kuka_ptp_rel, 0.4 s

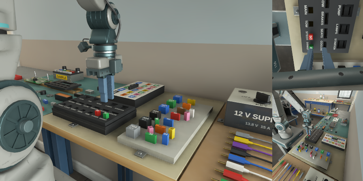R joints -22 2 -9 133 0 44 97, 376 78 98, 1 0 -100, 99 11 1, 21. Torso joints 475. Base. Camera -12 -294 275, 79 54 -29, 57 -82 0

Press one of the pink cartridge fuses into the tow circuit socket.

PTP_REL {A1 10.10, A2 6.53, A3 -3.77, A4 -8.30, A5 1.90, A6 2.16, A7 -40.36}
